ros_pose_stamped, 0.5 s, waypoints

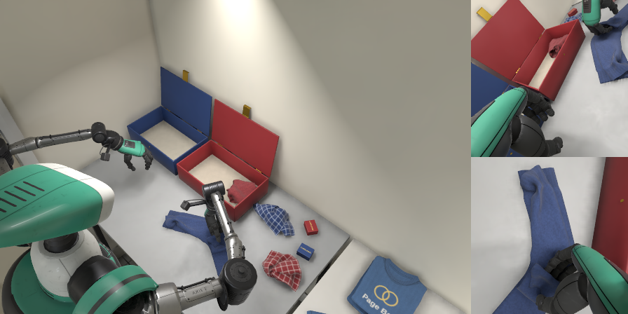R 467 -86 42, -27 -56 -79, 34 71 -62, 37, tips 15 20 124, 21 73 125, 4 72 125, -13 72 122, -28 75 110. L 450 314 135, 1 1 -100, -81 59 0, 36, tips 15 -21 124, 21 -72 125, 4 -72 125, -12 -72 121, -27 -75 109. Base. Camera 0 -621 1205, 50 47 -73, 67 -74 -1
right_pose: {position: {x: 0.4667, y: -0.0856, z: 0.0423}, orientation: {x: -0.210, y: -0.922, z: 0.318, w: 0.073}}
right_gripper: {position: 0.0371}
right_thumb: {thumb_x: 0.0152, thumb_y: 0.0203, thumb_z: 0.1245}
right_index: {index_x: 0.0210, index_y: 0.0728, index_z: 0.1253}
right_middle: {middle_x: 0.0040, middle_y: 0.0720, middle_z: 0.1253}
right_ring: {ring_x: -0.0126, ring_y: 0.0718, ring_z: 0.1217}
right_little: {little_x: -0.0279, little_y: 0.0748, little_z: 0.1096}
left_pose: {position: {x: 0.4502, y: 0.3141, z: 0.1347}, orientation: {x: -0.452, y: 0.892, z: 0.000, w: 0.006}}
left_gripper: {position: 0.0361}
left_thumb: {thumb_x: 0.0151, thumb_y: -0.0212, thumb_z: 0.1243}
left_index: {index_x: 0.0210, index_y: -0.0723, index_z: 0.1252}
left_middle: {middle_x: 0.0036, middle_y: -0.0723, middle_z: 0.1255}
left_ring: {ring_x: -0.0122, ring_y: -0.0724, ring_z: 0.1213}
left_little: {little_x: -0.0271, little_y: -0.0748, little_z: 0.1095}
base: {forward: 0.0000, left: 0.0000, turn_left: 0.000}

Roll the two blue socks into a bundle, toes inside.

right_pose: {position: {x: 0.4682, y: -0.0819, z: 0.0481}, orientation: {x: -0.209, y: -0.923, z: 0.315, w: 0.073}}
right_gripper: {position: 0.0491}
right_thumb: {thumb_x: 0.0152, thumb_y: 0.0132, thumb_z: 0.1243}
right_index: {index_x: 0.0210, index_y: 0.0804, index_z: 0.1253}
right_middle: {middle_x: 0.0039, middle_y: 0.0803, middle_z: 0.1253}
right_ring: {ring_x: -0.0126, ring_y: 0.0807, ring_z: 0.1218}
right_little: {little_x: -0.0275, little_y: 0.0820, little_z: 0.1096}
left_gripper: {position: 0.0362}
left_thumb: {thumb_x: 0.0148, thumb_y: -0.0205, thumb_z: 0.1246}
left_index: {index_x: 0.0210, index_y: -0.0727, index_z: 0.1254}
left_middle: {middle_x: 0.0040, middle_y: -0.0721, middle_z: 0.1256}
left_ring: {ring_x: -0.0122, ring_y: -0.0725, ring_z: 0.1213}
left_little: {little_x: -0.0271, little_y: -0.0750, little_z: 0.1095}
base: {forward: 0.0001, left: 0.0001, turn_left: 0.000}
